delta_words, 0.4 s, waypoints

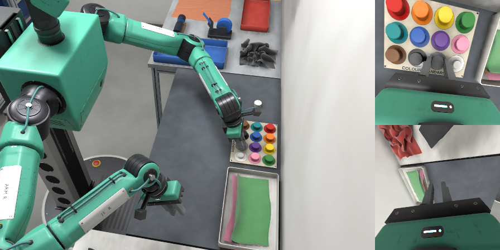R -34 940 493, 42 91 -7, -89 42 16, 20. L 206 1065 847, 34 94 -7, -18 0 -98, 31. Base. Camera 1092, 0 75 66, 100 0 0

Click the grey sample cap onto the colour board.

R right 0 L down 8 tipaway 0 close 6 B500500500
